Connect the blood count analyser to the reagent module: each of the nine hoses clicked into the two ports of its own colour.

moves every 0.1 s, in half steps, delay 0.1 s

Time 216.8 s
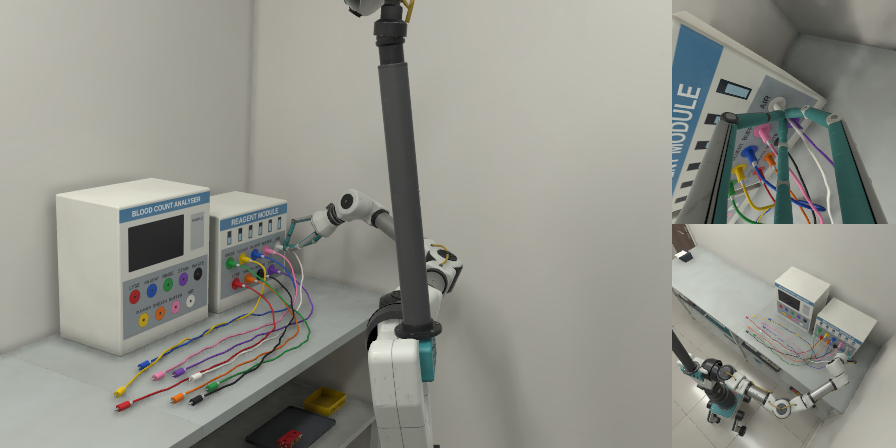C514 R470654803431559541552581471000t500496698i507503699m493502699e578639709

hold
Rt500501502i501502501m504500501
R501498497t500490502i506505501m494506501
R499498498t500483501i512508500m488509500
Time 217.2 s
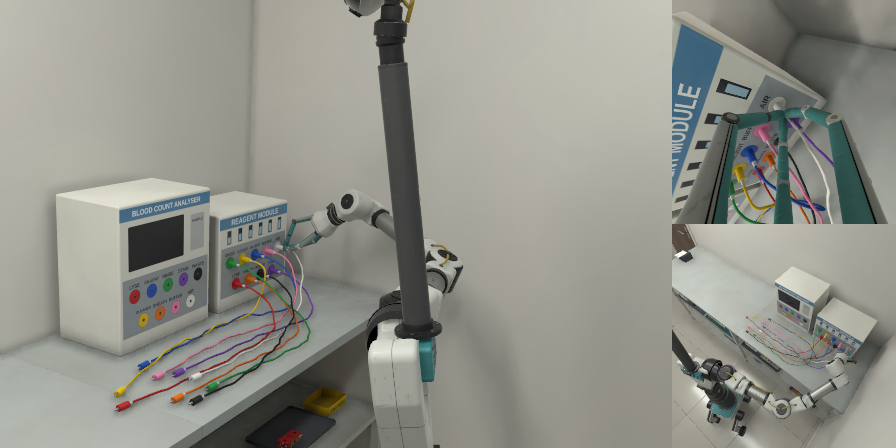C514 R471654803431559541552581471004t500493699i509505700m492503700e578639709

R499492496t500477500i514509500m484511499
R508480487t500488500i509505500m490506500
R517466467t500497500m496502500
R520456443500496500500
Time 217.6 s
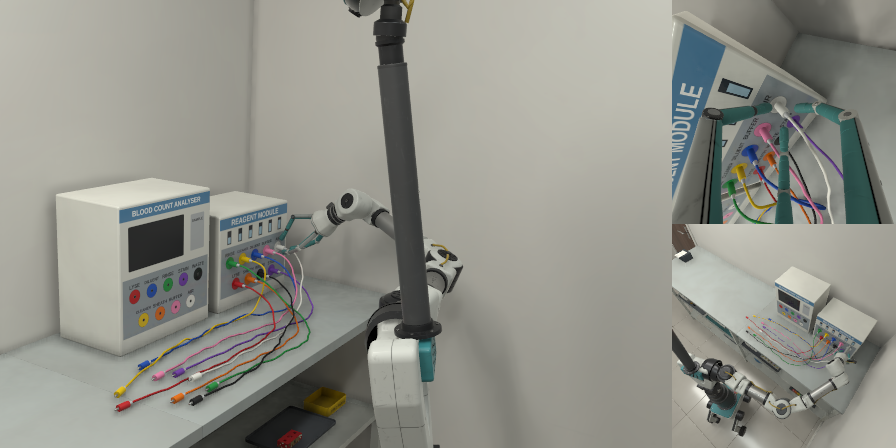C514 R471652802431559541552580471039t500473700i522513700m478513699e579639709

R515450415500488500500
R506452390500474500500
R496462372499462498500e530512487
R487474362499454498500e524520489
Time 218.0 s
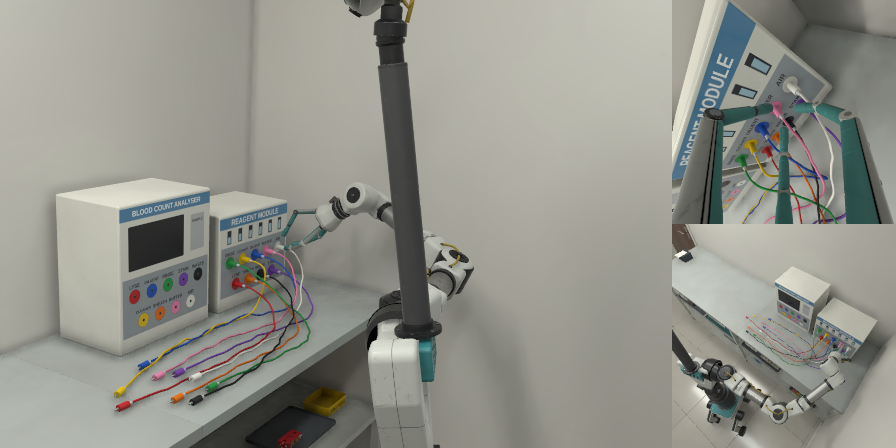C514 R472646786427560534555580477038t500474699i522512700m478513699e586639706

R480488359499452498500
R476500357499452498500
R475506358500452500500
R472512357498450501500e509516496
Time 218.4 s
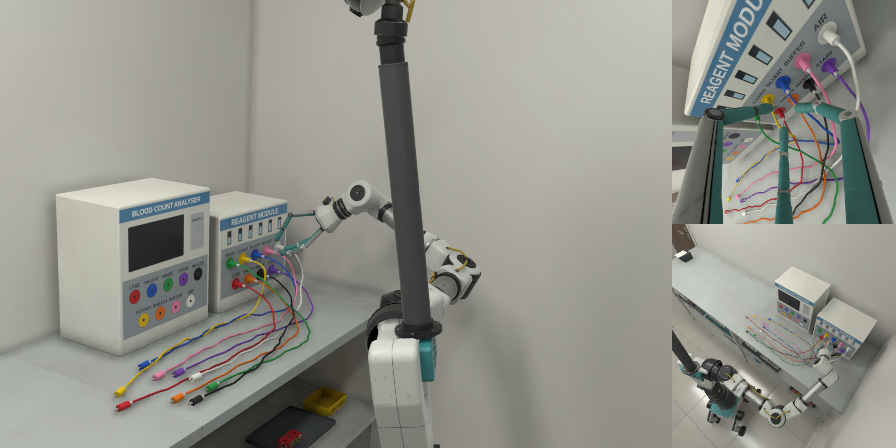C514 R468645762421560514560580492038t500474699i522512700m478513699e590641704

R471518360499450498500e500520500
R468522362499452498500
R468528362499452498500
R465532362499452498500
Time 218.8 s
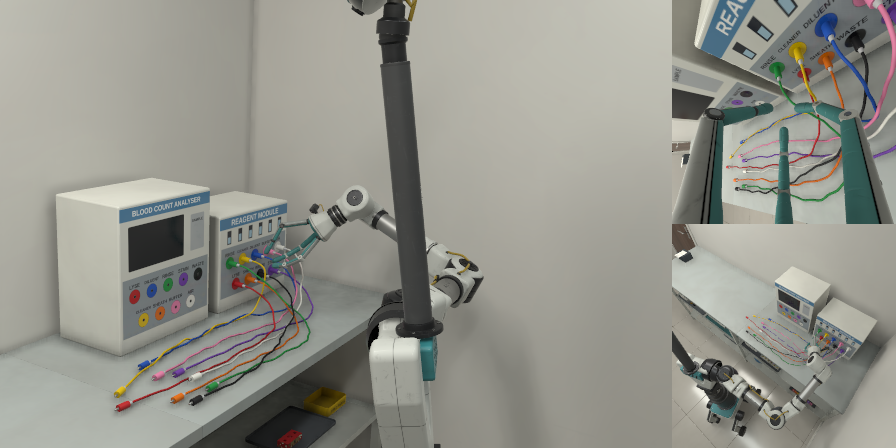C514 R464648742421561495561579506038t500474699i522512700m478513699e590643703

R466534364500452500500e486512507
R465536365500452500500e476510511
R463538366500452500500e473510513
R465542365499452498500e467502515
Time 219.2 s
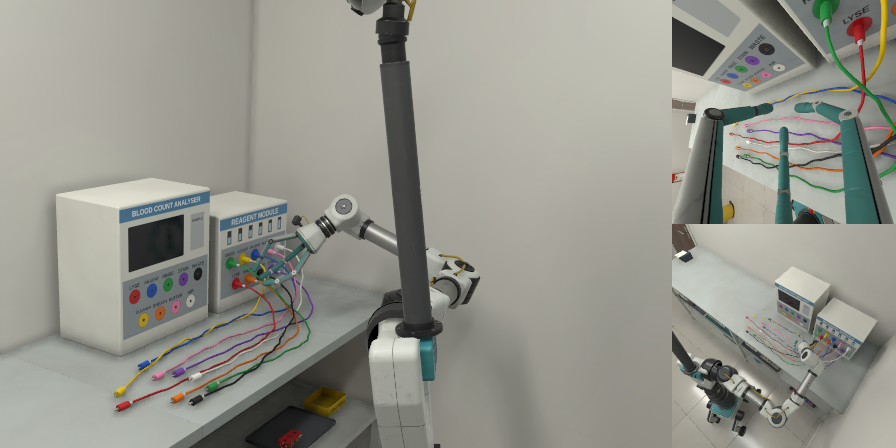C514 R457655716426561472556579524038t500474699i522512700m478513699e588645705

R463542366499452498500e462502518
R463544366499452498500
R461546367497452499500
R461548367499452498500
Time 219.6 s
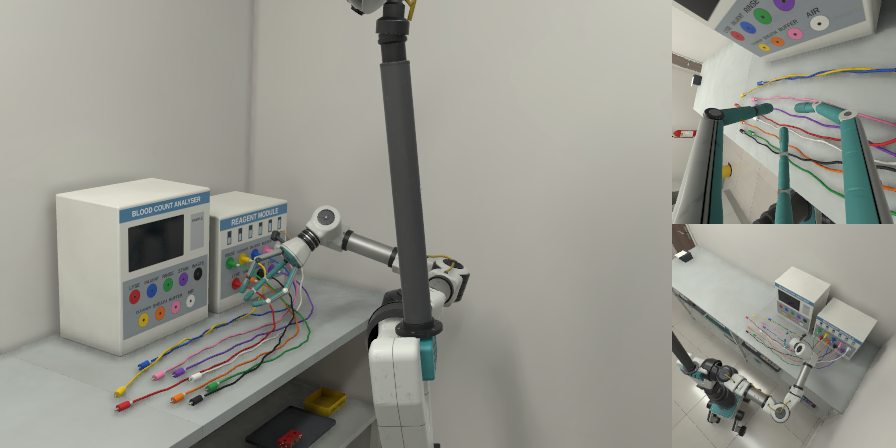C514 R452661696435562456550579536038t500474699i522512700m478513699e583645707

R460552368499452498500
R460552368500452500500
R461556370500456500500
R461558370500462500500
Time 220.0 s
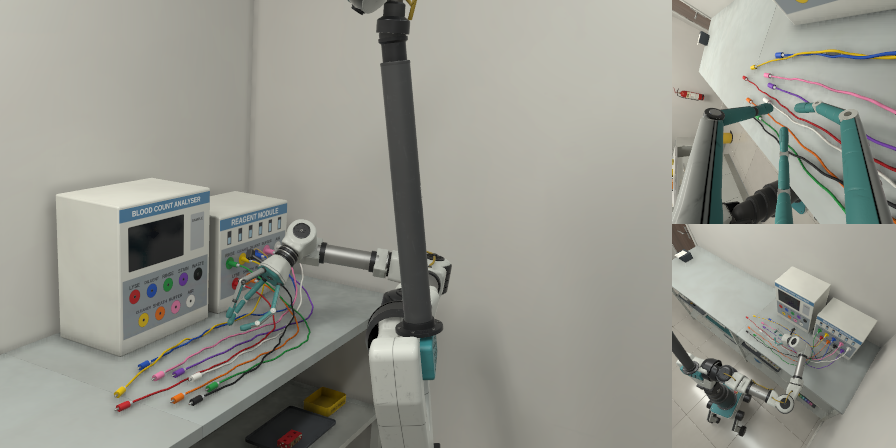C514 R446670674450562440539579548038t500474699i522512700m478513699e572643711

R464558382500472500500
R470552405
R480542434500492500500
R489528459
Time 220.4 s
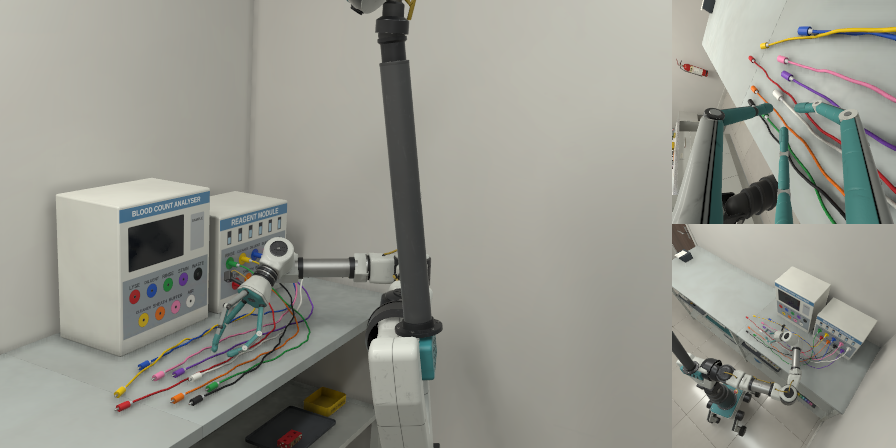C514 R440681654460562433532578553038t500474699i522512700m478513699e559641714

R496516479
hold
hold
R501498497
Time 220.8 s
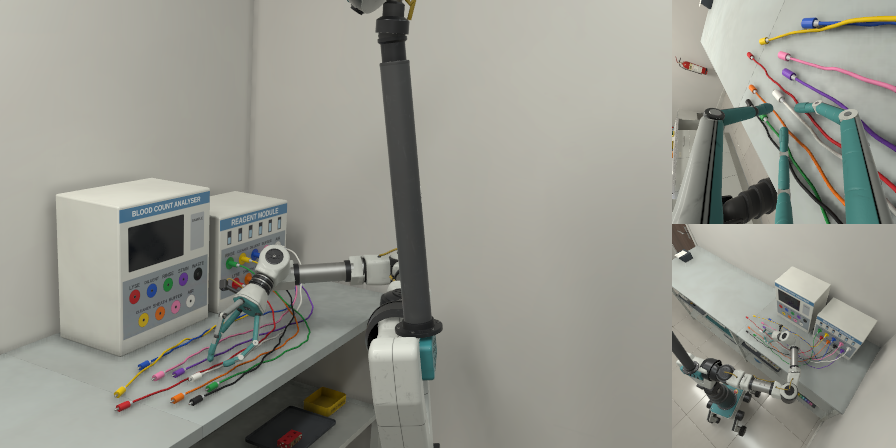C514 R440683652460562432531578554038t500474699i522512700m478513699e557641714

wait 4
R496494491498504501500
R491492482498506501500
R486492476498508501500
R483494475500508500500
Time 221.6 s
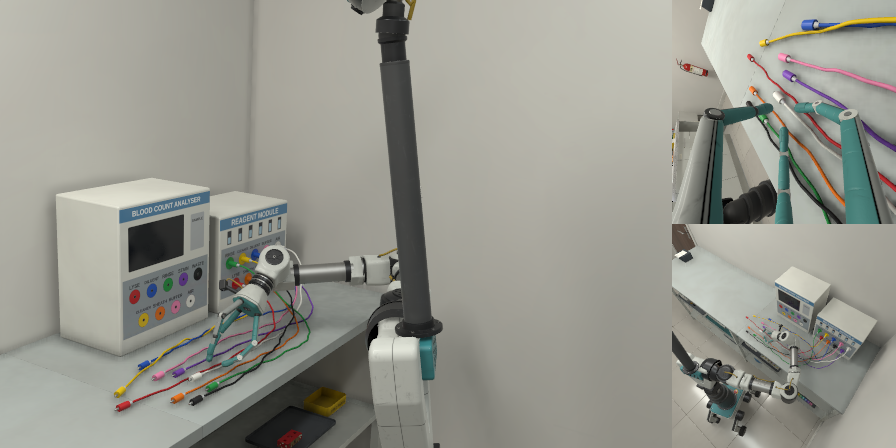C514 R439683651459561433532579552038t500474699i522512700m478513699e557641714

R486498478500508500500
hold
hold
R499498496
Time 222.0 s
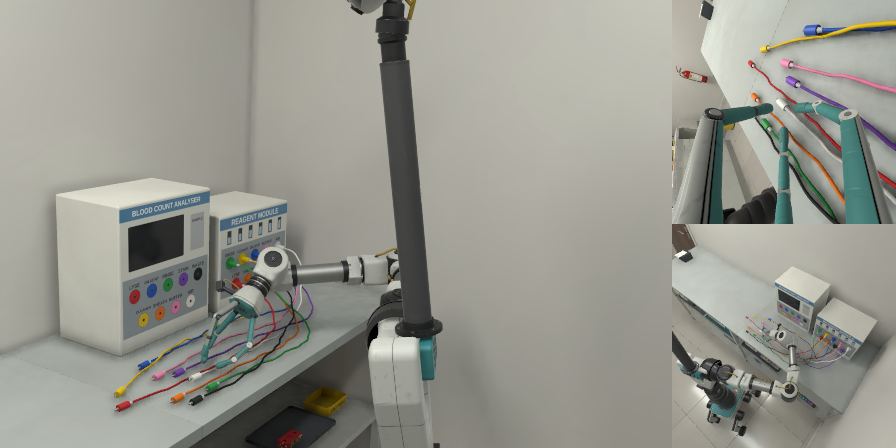C514 R436683648456561434534579551038t500474699i522512700m478513699e555641714

hold
hold
hold
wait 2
R492508481t500505500i495497500m505497500
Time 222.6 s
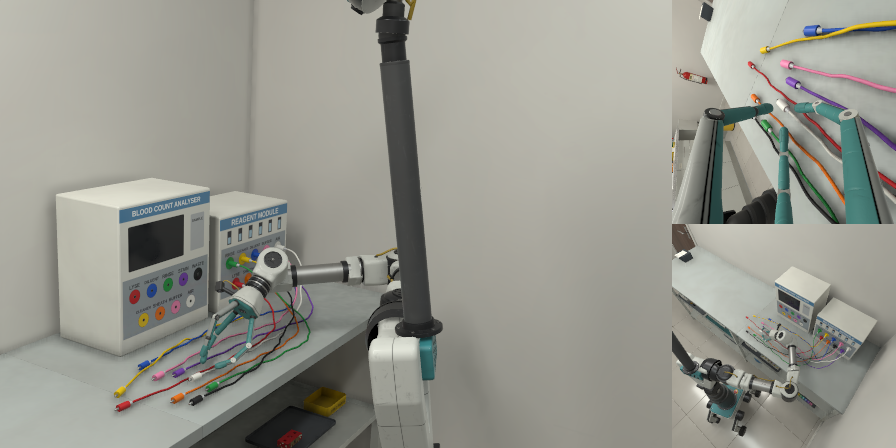C514 R436683648456561434534579551038t500474699i522512700m478513699e555641714

R482520466t500511500m509495500
R481528465t500505500i495497500m504498500
R487526473t500505500i495497500m504498500
R496520486t500503499i496498499m503498499
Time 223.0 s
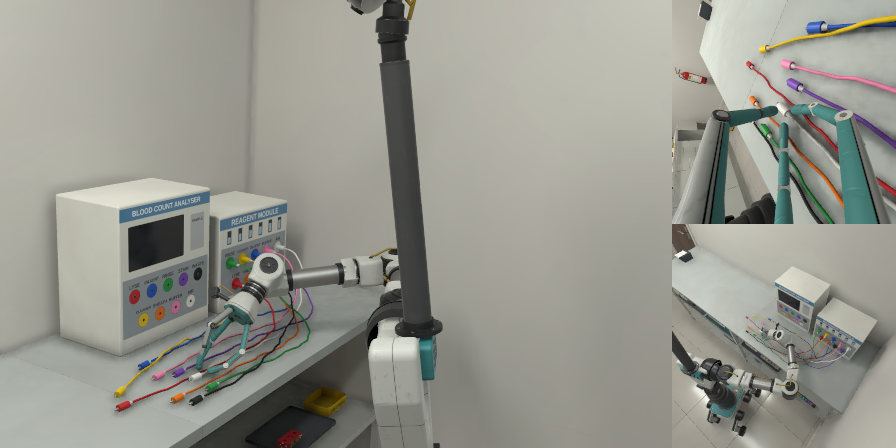C514 R433687644456561434534579551023t500483700i516509700m484509699e551641715

R499514491t500507498i492496497m509495497
R499510491t500501500i499500500m501500500
R498506489t500502499i496498499m503498499
R498502489t500497501i503503502m497502502
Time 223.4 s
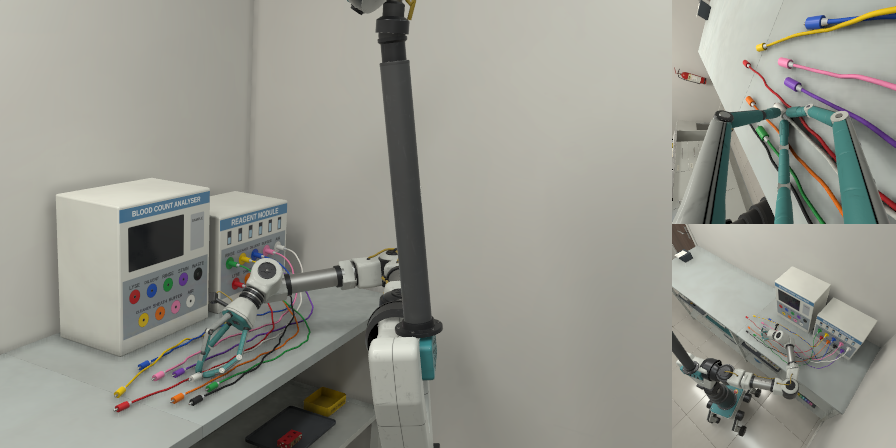C514 R432689643456561434534579551011t500487698i510504697m489507698e551641715

R496500491i504505502m498501501
R498500494i505506503
R501500497i505507503
Ri506507503
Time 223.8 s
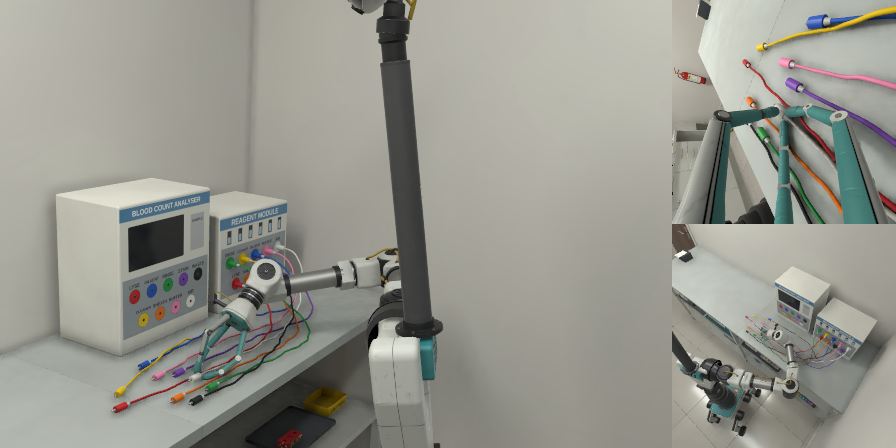C514 R432689642456561434534579551014t500485699i510504698m488507699e550641715

Ri506508504
Ri507509504
Ri507510504
hold
Ri508511503
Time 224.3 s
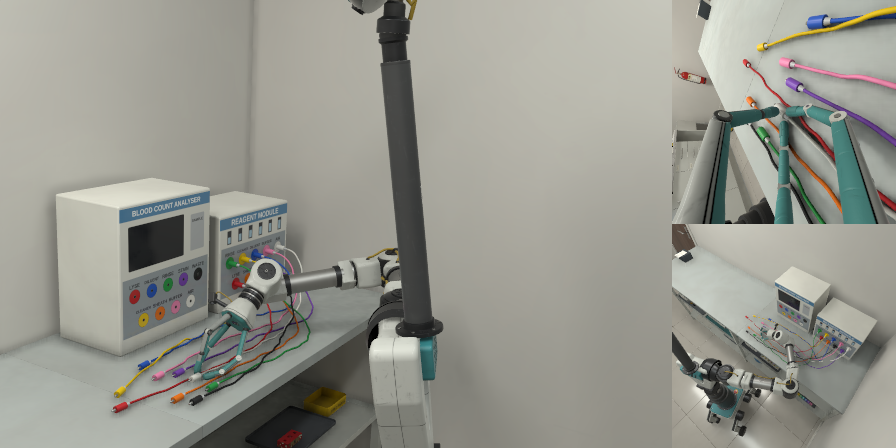C514 R432688642456561434534579551014t500485699i511504699m487507699e550641715

R501504497t500504500i498502501m504498500
R502506499i497501501
Rt500504500i497500501m504498500
R502504496t500504500i496501501m504498500
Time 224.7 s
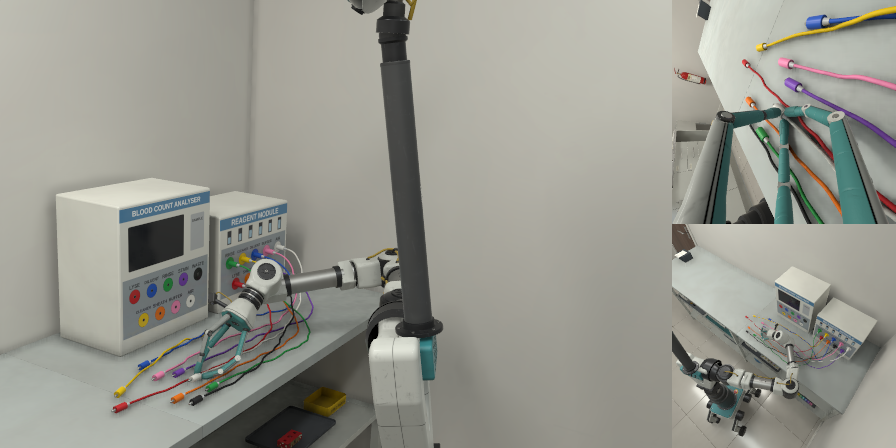C514 R432689642456561434534579551008t500488699i509501699m491505699e550642715

Rt500502499i497502499m503498499
Rt500507497i491499497m509495496
Rt500508497i490498497m510495496
hold
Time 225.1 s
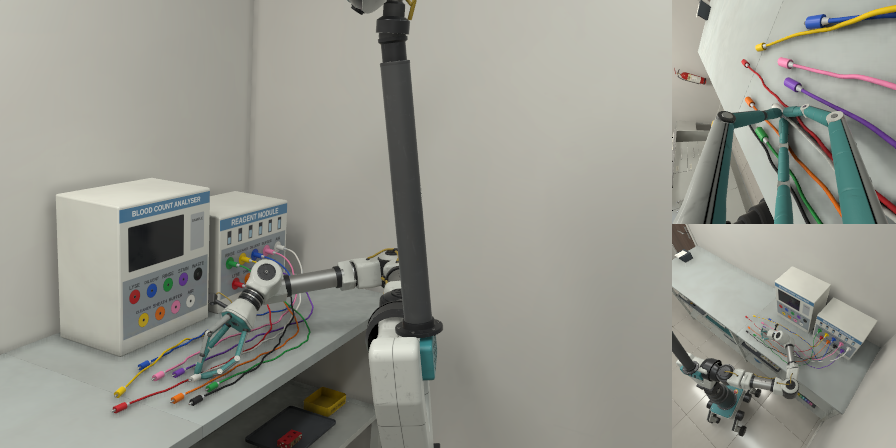C514 R432689642456561434534579551005t500490699i508500698m492504699e550642715

hold
R502500496
R502496496
R502492496
R503482498
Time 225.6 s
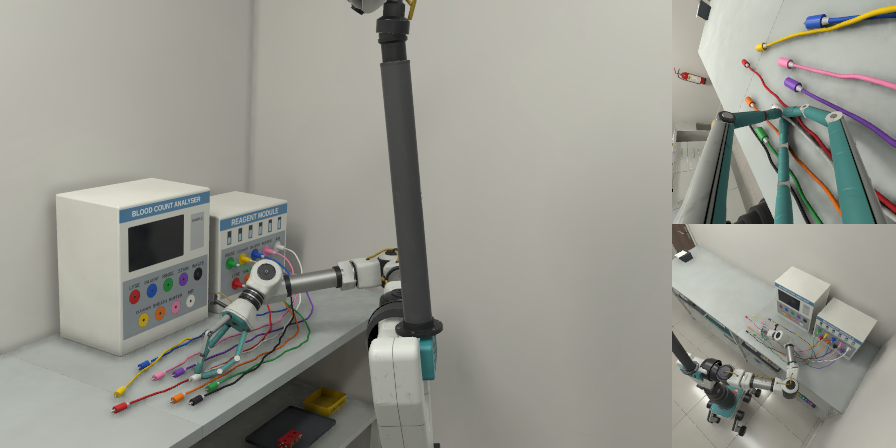C514 R432689642456561434534579551004t500491699i508501699m492504699e550642715

R504466499
R506454506
R507450507i490497497
R507458507t500504499i489497496m510494496
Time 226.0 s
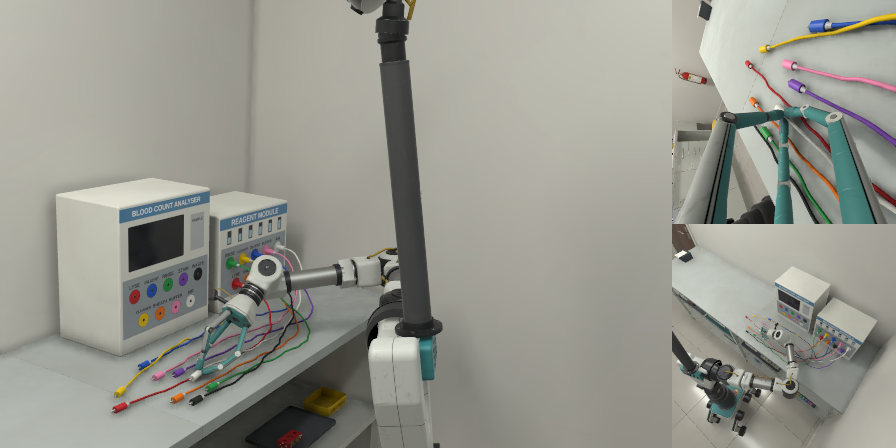C514 R433685643456561434534579551002t500494698i508501699m492504699e551641715

Rt500505498i487496495m512494495
R506486501t500506498i486495494m513493494
Rt500503499i490497496m510495496
Rt500502500i491498497m508497497
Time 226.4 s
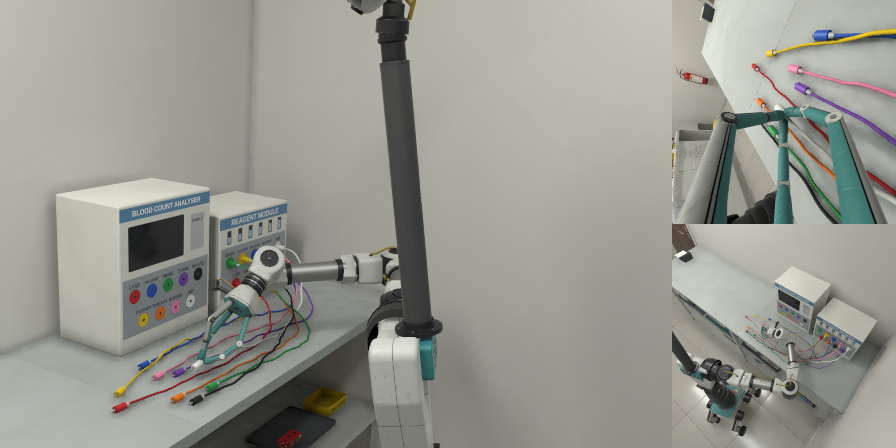C514 R433680644456561434534579551000t500495697i507501699m493503698e552641714

hold
hold
R507510503501498502500
R512524507503496501500
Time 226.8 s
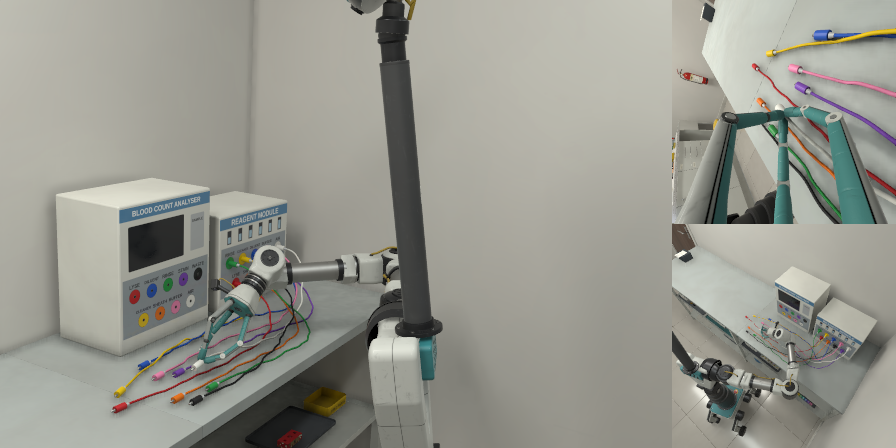C514 R433680644456561434534579551001t500495698i507502699m493503699e552641714

R513536508
R509538506502496499500
R506530501500496500500
R503518501
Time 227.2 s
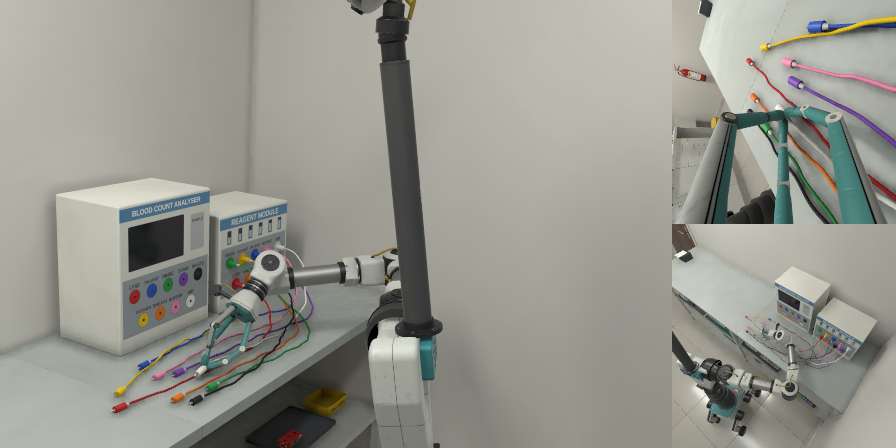C514 R435685645457562434533579552001t500495698i507502699m493503699e553641714

R502508499
Rt500503499i490497496m509496497
Ri490496496m509496497
Rt500504499i489495496m510495497
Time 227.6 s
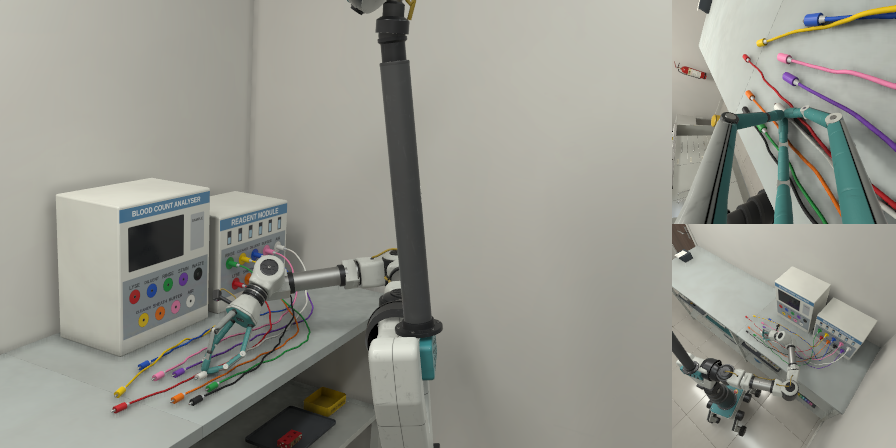C514 R435688646458562433532579552000t500495698i506502699m494502698e553641714

Rt500506498i488494495m511495496
Rt500507497i486494494m513494495
Ri486494494
R503494501t500506498i487494495m512495495
R507486507t500497500i496499497m504500497
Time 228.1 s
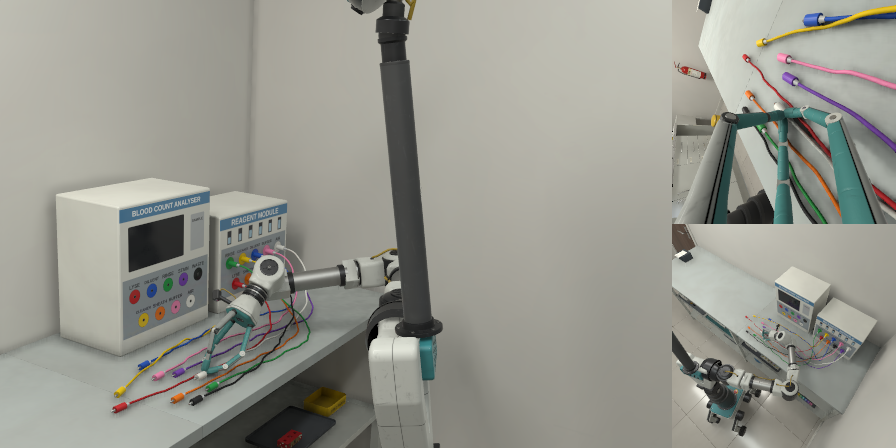C514 R435688646458562433532579552000t500496697i506502699m494502699e553641714

R514476517t500486502i508507500m492507500
R520470523t500481502i515511501m485510501
R521470524t500485501i515509501m485509502
R515478519
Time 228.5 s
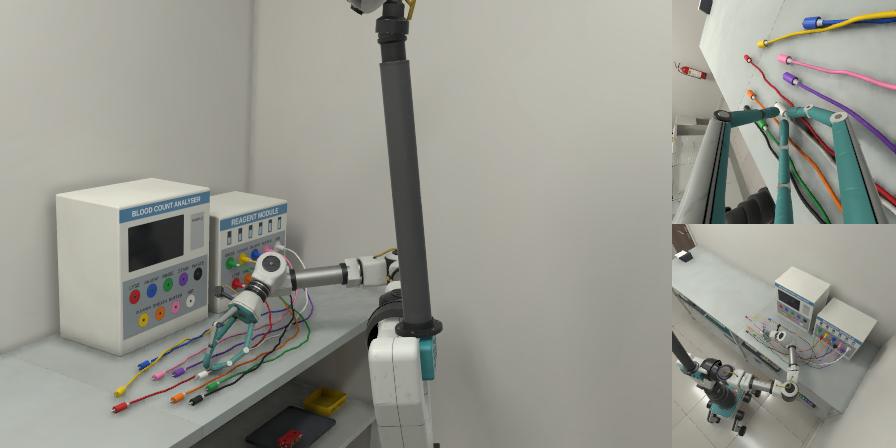C514 R437685648458562433532579552020t500482699i513508699m486508699e555641714

R509486511t500498500i503501500
hold
hold
hold
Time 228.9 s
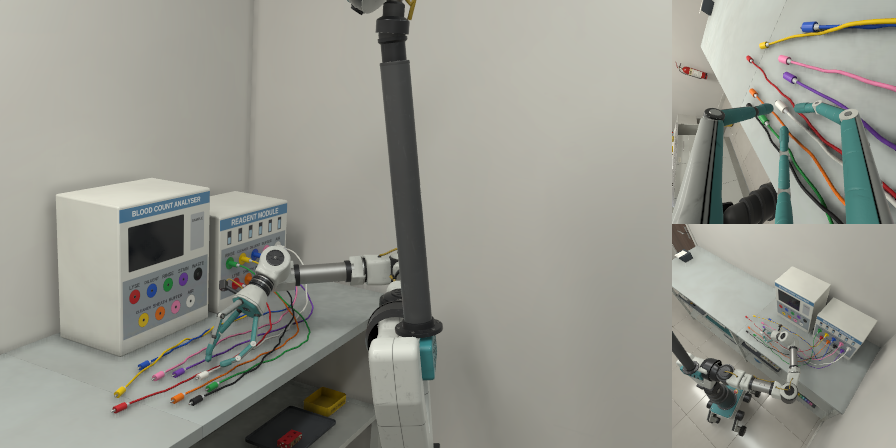C514 R438683651458562433532579552037t500475699i522512699m479513699e557641714

R503498498
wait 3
R493510478t500501500i499500500m500499500
R486520461499500498500t500506500i494497500m505497500
R485528457t500502500i499500500m501500500
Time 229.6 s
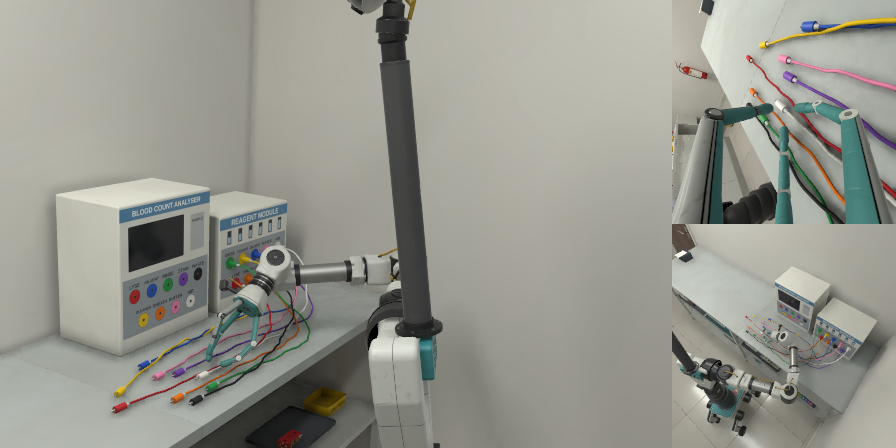C514 R439683651458562433532579552037t500475699i522512699m479512699e557641714

R489526469t500505499i494497499m507496499
R494520484t500502500i498499500m502499500
R499514491t500504500i497498500m503498500
R499510491t500503501i497499501m503498501
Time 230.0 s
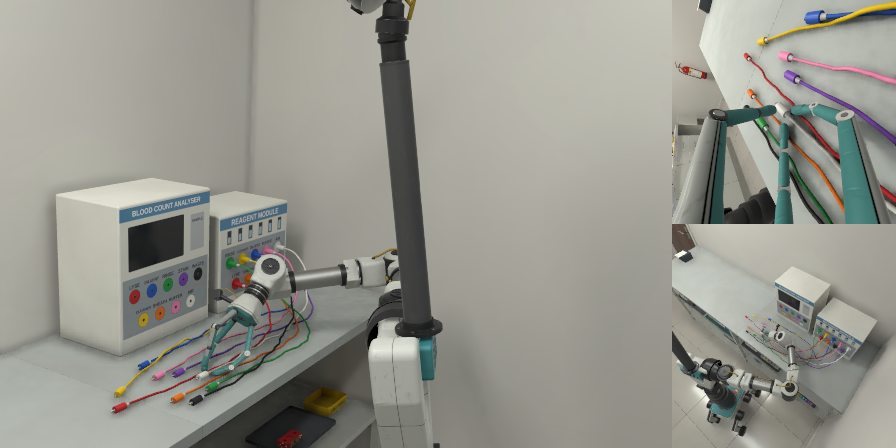C514 R436688645458562433533579552024t500481699i516508698m484509699e554641714

R498506489t500501500i500502501m501500500
R497504488t500505498i494500499m507497498
R497502488500500500500t500502500i499503501m501501500
R500502493t500503499i497502500m503499499
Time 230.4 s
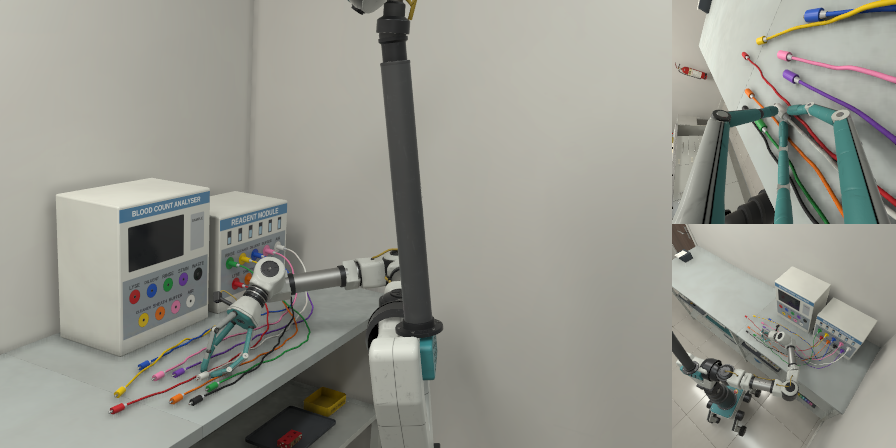C514 R436689645458562433533579552016t500484699i513504698m487506698e553641714

Rt500505499i493499499m507497498
R503500498t500499501i502505503m498502502
Ri504506503
Ri506508503m495504502
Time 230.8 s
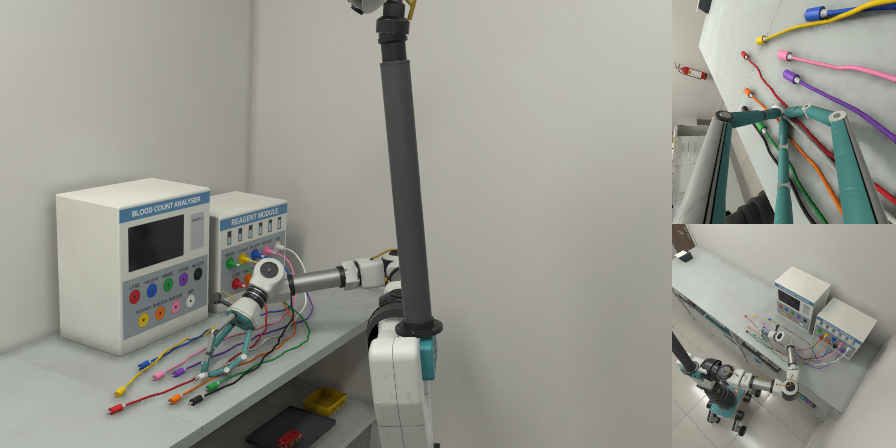C514 R436689644458561433533579552008t500488698i509502697m491504698e553642714

Ri506508503m495504502
Ri506509503m495504502
Ri507510503m496505502
R502502499t500505500i498502502m504499501
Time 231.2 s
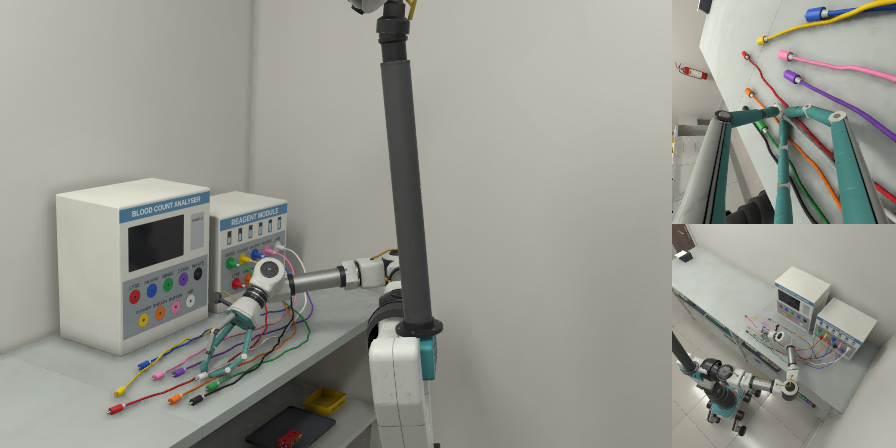C514 R436689644458561433533579552013t500485700i510504698m488506700e553642714

R502506499i498501501m505498500
Rt500506500i497500501m506498500
Rt500502500i496500501m502500500
Rt500505498i495501499m507498497
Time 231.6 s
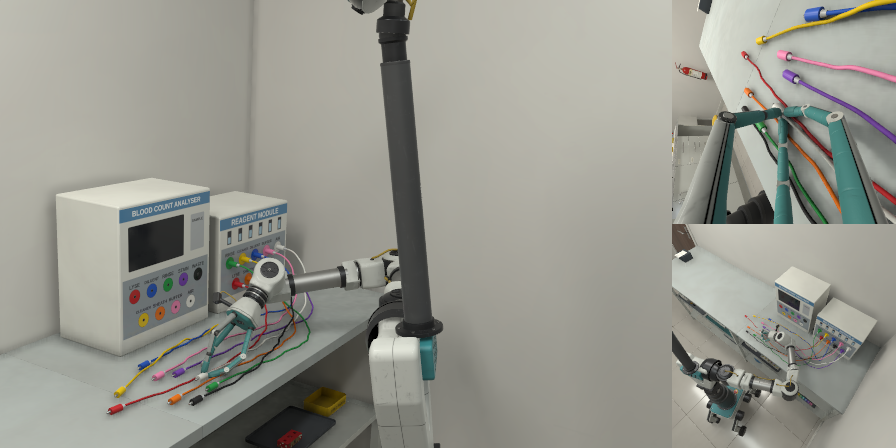C514 R436689644458561433533579552007t500489700i508501699m490503700e553642714

Rt500509496i490498496m512495495
hold
hold
hold
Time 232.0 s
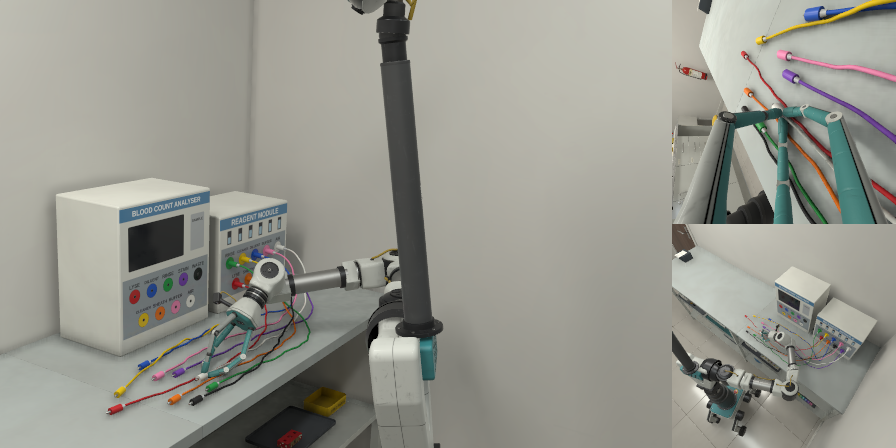C514 R436689644458561433533579552004t500490699i507500698m491503699e553642714

hold
R501498497
R501494497
R502482499
R506466501t500509498i490498497m512495496
R508452504
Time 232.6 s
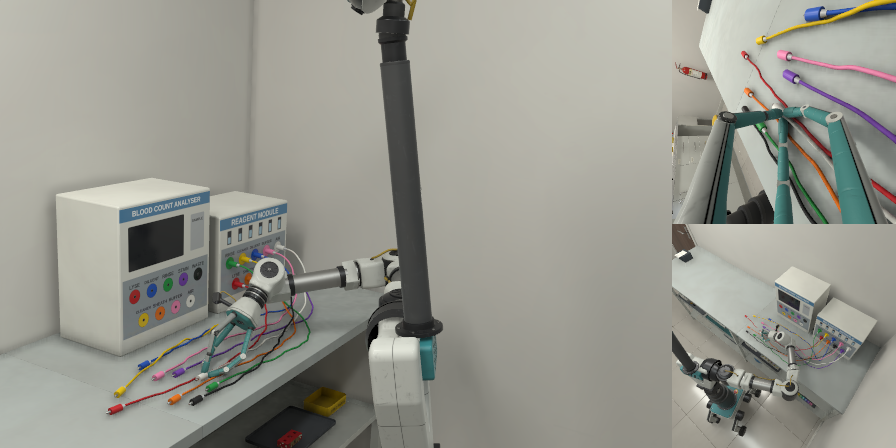C514 R436688644458561433533579552000t500494698i506502698m493502699e553641714

R509448506
R507458507t500503499i493497498m508497497
Rt500501499i494498498m507497497
R504486502m507497498
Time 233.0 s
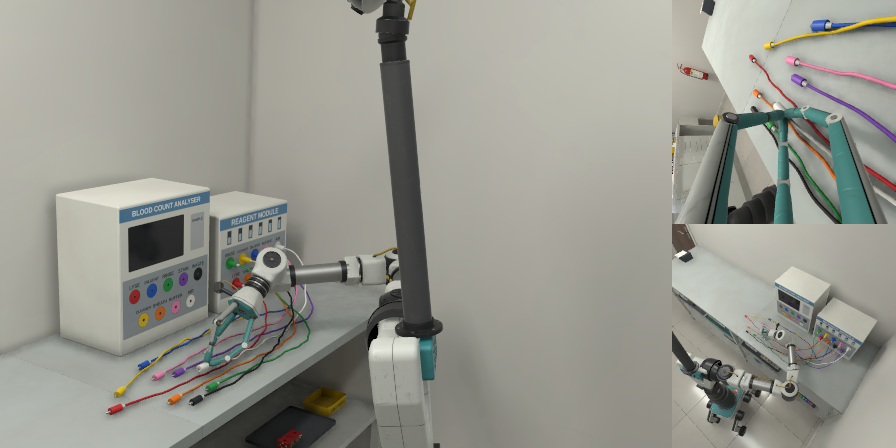C514 R437682646458561433533579552000t500495698i506503699m494503699e554641714

hold
Rt500503499i493497497
Rt500504499i492496497m508496497
R501498497t500506498i490495496m510495495
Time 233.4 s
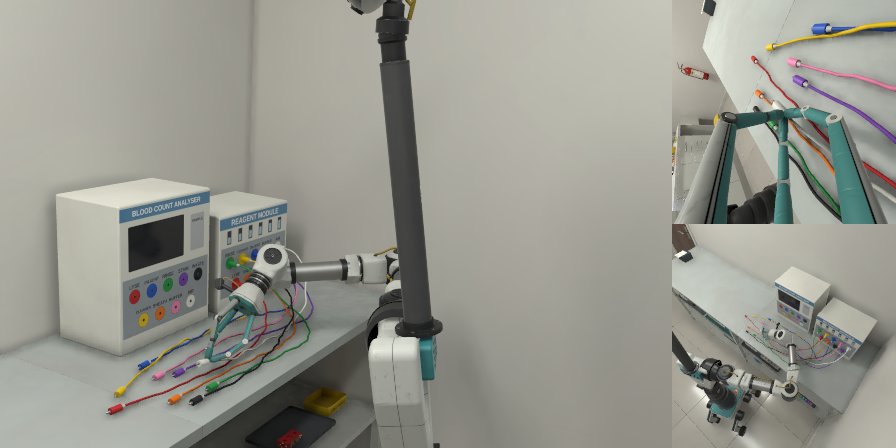C514 R437680646458561433533579552000t500494698i505503698m495502699e554641714

Rt500507498i490495496m511494495
Rt500497501i501501501m500501500
Rt500502501i498499501m503499500
Ri497499501
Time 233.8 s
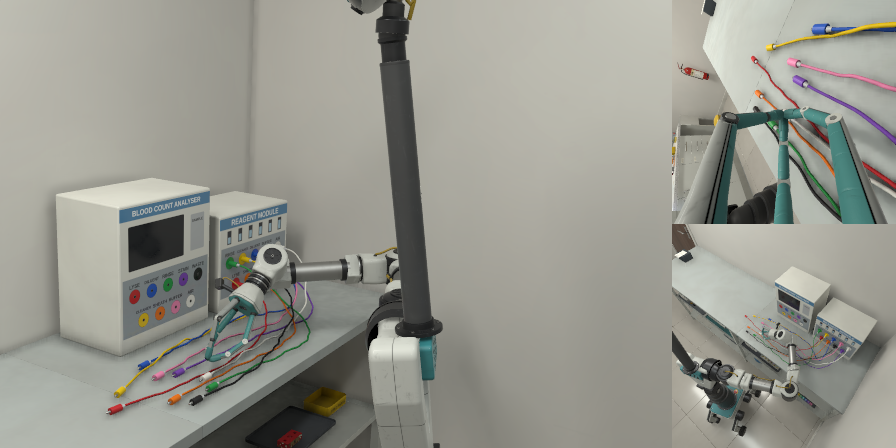C514 R437680646458561433533579552000t500494699i505503699m495502699e554641714

R503496498t500504500m504498500
Rt500504499i494497498m506497498
Rt500505498i492496497m508496497
R504498502t500501498i496498497m504498497
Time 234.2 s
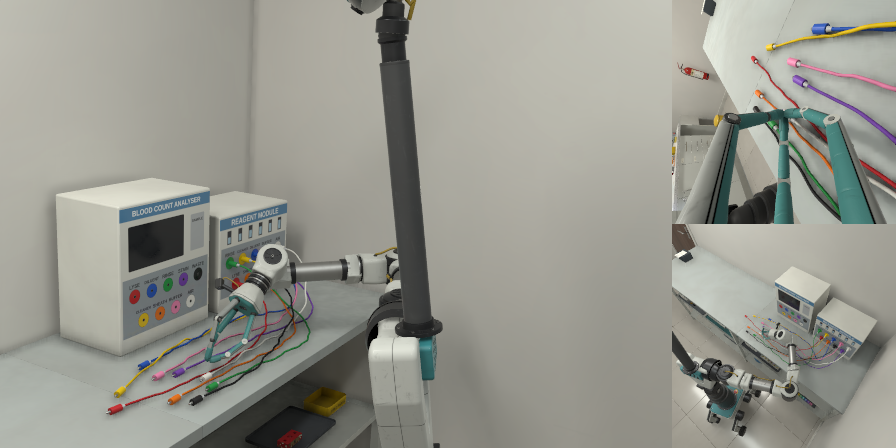C514 R437680646458561433533579552000t500494700i505503700m495503700e555641714

R509502511t500491500i506503499m494503499
R513508516t500483500i515508499m485508499
R515512519t500483500i516509500m484509500
R513510516t500490500
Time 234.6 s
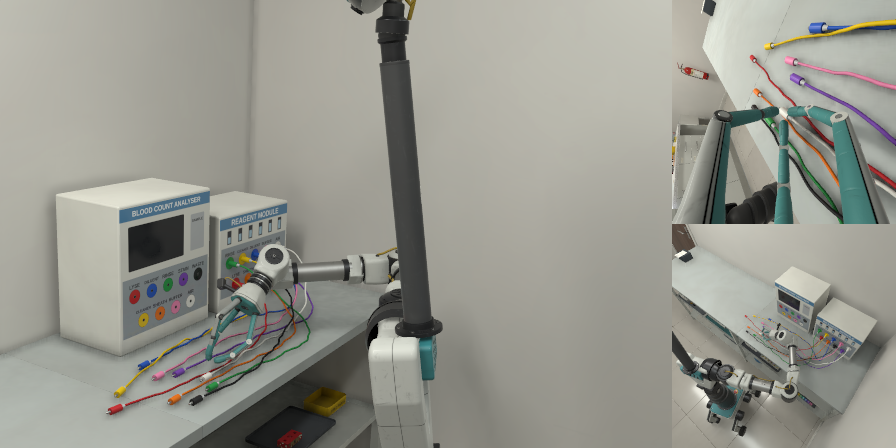C514 R438681648458561433533579552023t500481699i515508699m485508699e556641714

R508508509
R505504504
hold
hold
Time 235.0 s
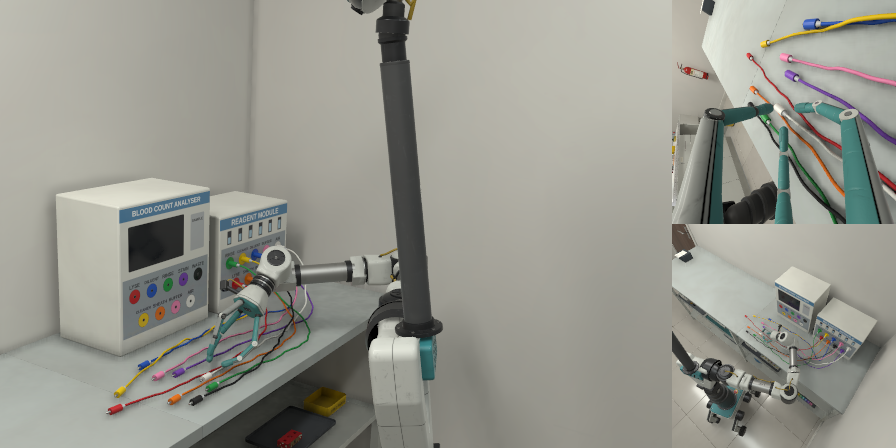C514 R439683650458561433533579552037t500475699i522512699m478512699e558641714

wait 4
R503498493509496496500t500504500i497499500m503499500
R501498487519492492500t500509500i492496500m508496500
R499498481529486486500t500512500i490494500m510495500
R499500477534484482500t500502500i499499500m501499500
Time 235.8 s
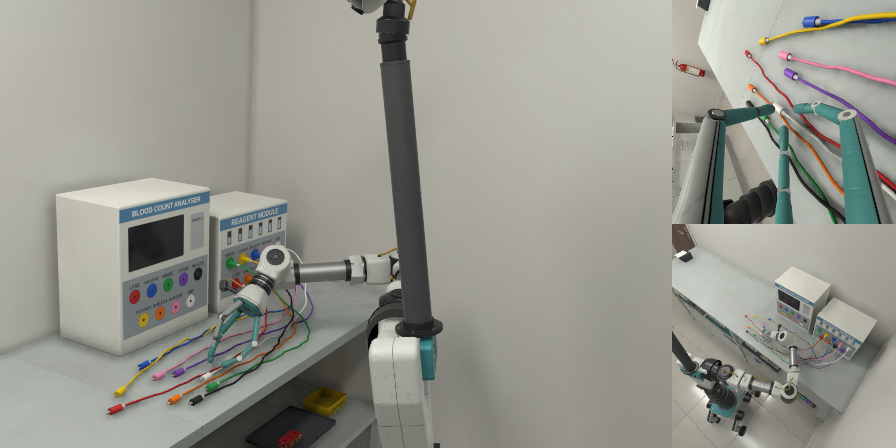C514 R440683650460564435533576555029t500480699i518511699m482511699e556641714

R498500479534486482500t500505498i494496498m506496498
R499502484529488486500t500503500i498499500m502499500
R501506490i497498501m503498501
R501514494509496496500t500498501i501501501m499501501
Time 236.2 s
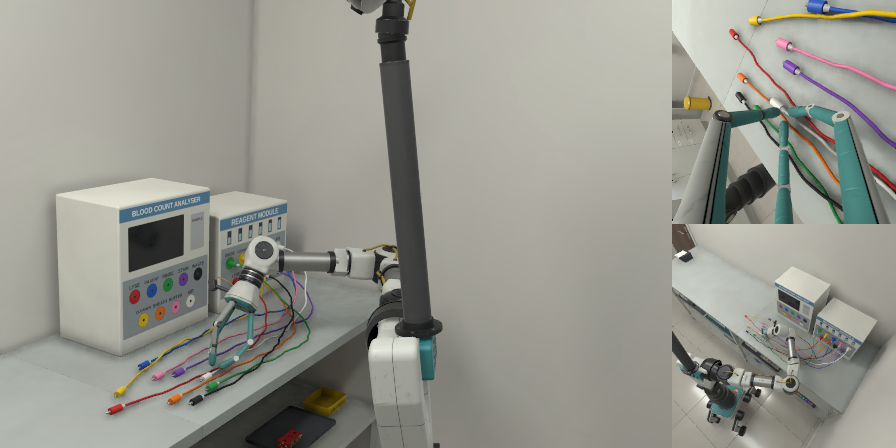C514 R440685647472578444535562570013t500488698i511506698m489506698e545640715

R502518496t500504499i493496498m507496498
R502518496t500501500i498499500m502499500
R502514496t500503499i496498499m504498499
R501510497t500499501i502501501m498501501
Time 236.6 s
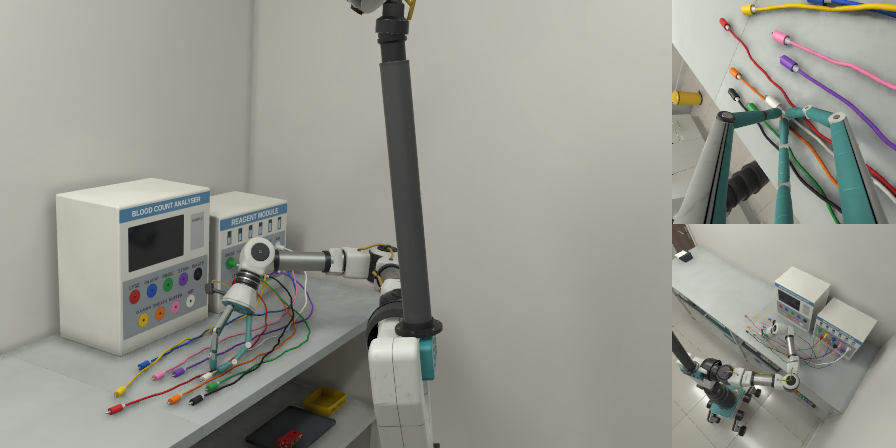C514 R440687647474581447534559573006t500490699i508504698m492504698e542640715

R502506499i502501501
hold
Rm498502501
hold
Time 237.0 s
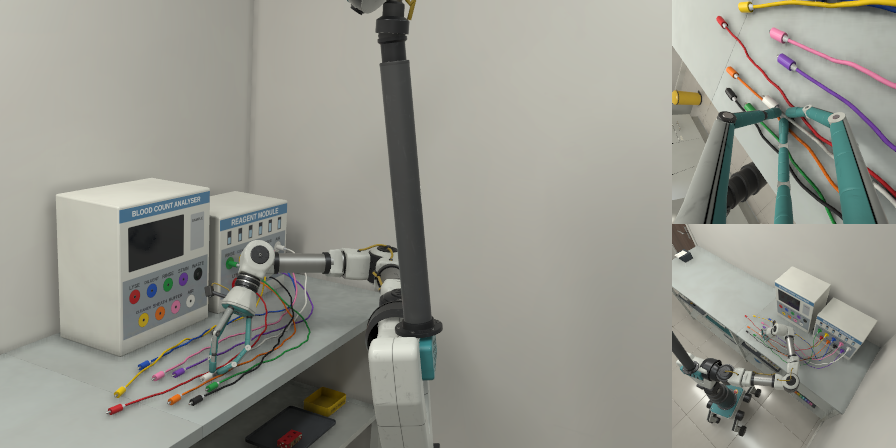C514 R440689647474581447534559573007t500489700i509505699m492504699e542640715

hold
R500500493t500495500i506505501m492506502
R499502488499500498500t500489499i512508500m486510501
R497500485t500487500i517511500m481513501
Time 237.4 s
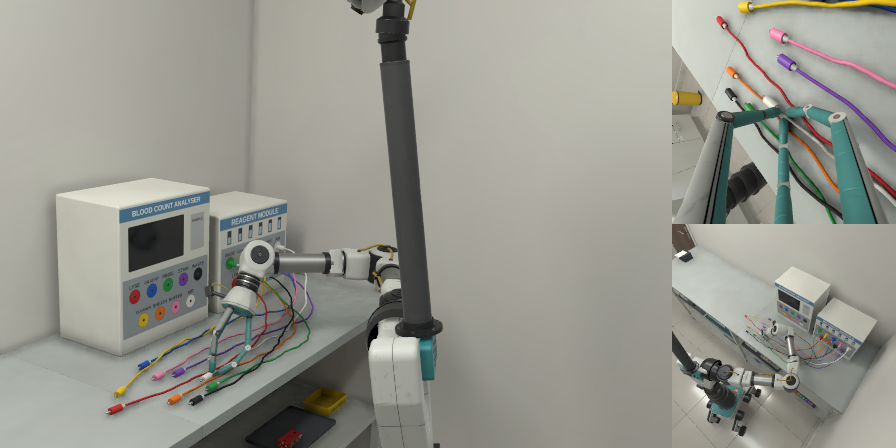C514 R440689647474581447534559573017t500483700i513507699m488506698e542640715

R496500483t500492500i516511500m481513501
R496500483i514509501m484512502
R497502485i510508502m487510503
R498502487i507506502m490509503
